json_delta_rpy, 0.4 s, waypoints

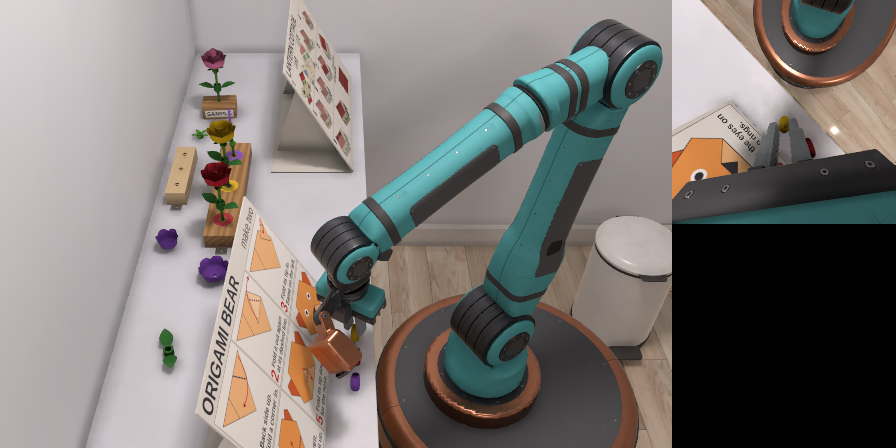R 342 183 42, -8 -16 -98, -90 43 0, 15. Base. Camera 297 1019 1048, 7 -74 -67, -100 -10 0

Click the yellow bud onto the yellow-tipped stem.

{"arm": {"position": {"x": 59.0, "y": -89.9, "z": 93.5}, "rotation": {"roll": 2.4, "pitch": -1.2, "yaw": 0.9}, "grip": 0.00}, "base": {"forward": 0.0, "left": 0.1, "turn_left": 0.0}}
